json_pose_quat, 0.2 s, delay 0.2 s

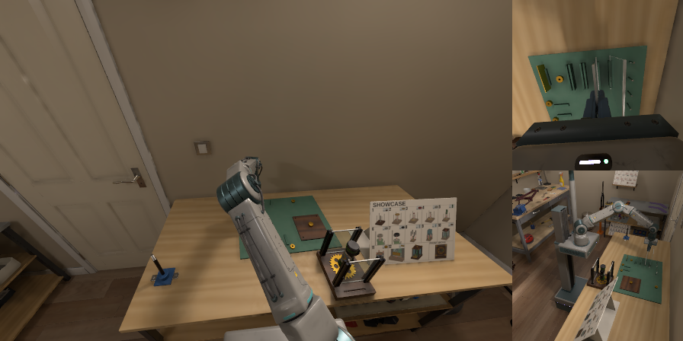R 691 105 172, 0 1 -100, 100 4 0, 2. Base. Camera 12 142 811, 83 -7 -55, -9 -100 0
{"arm": {"position": [0.691, 0.105, 0.172], "rotation": [0.002, -0.693, -0.721, -0.003], "gripper": 0.002}, "base": [0.000, 0.000, 0.000]}

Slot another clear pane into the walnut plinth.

{"arm": {"position": [0.662, 0.076, 0.217], "rotation": [0.001, -0.650, -0.760, -0.003], "gripper": 0.000}}
